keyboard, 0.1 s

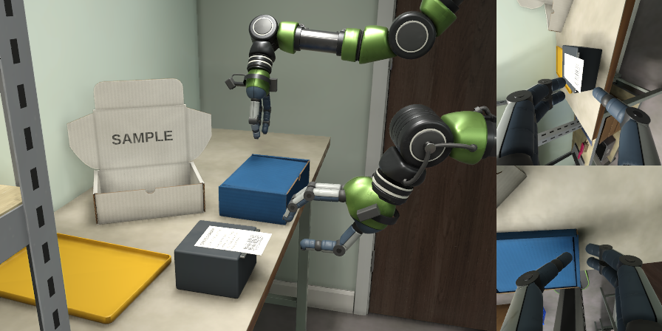R 25 341 1230, 1 100 6, 26 -6 96, 20, tips 0 -19 146, 12 18 146, -12 19 147. L 85 368 735, -85 47 24, 45 88 -13, 40, tips 0 29 146, 12 -28 146, -12 -28 146. Base. Camera 1279, 0 33 94, 100 0 0

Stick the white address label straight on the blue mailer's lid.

L> a7 f3 w2
